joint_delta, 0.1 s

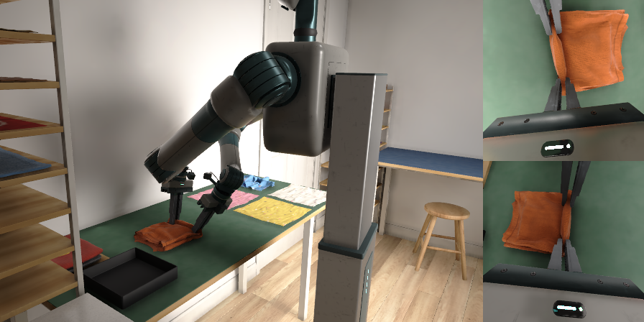R joints 67 13 -131 117 -164 82 146, 450 -34 805, 53 7 -84, -18 -96 -19, 8. L joints 52 -3 -78 64 46 -95 55, 573 -54 802, -1 20 -98, 18 96 19, 10. Torso joints 856. Base. Camera -312 1059 1396, 45 -86 -24, -88 -47 2

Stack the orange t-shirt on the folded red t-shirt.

R513487482497504487525496 L501499496494497497499496 B500500500
